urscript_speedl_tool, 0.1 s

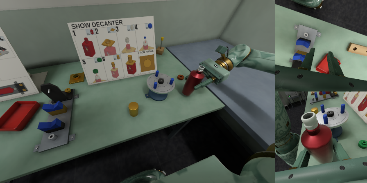R 250 318 316, -84 47 -27, -31 0 95, 54. L -383 223 72, 0 100 -1, -92 0 -38, 34. Base. Camera 1208, 0 77 64, 100 0 0

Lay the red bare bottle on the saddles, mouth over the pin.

speedl(in_tool([0.228, 0.002, -0.090, -0.13, -0.07, 0.04]), a=5) # right
rq_move(152) # right
speedl(in_tool([0.000, 0.000, 0.000, 0.00, 0.00, 0.00]), a=5) # left
rq_move(176) # left
set_base([0.000, 0.000, 0.00])
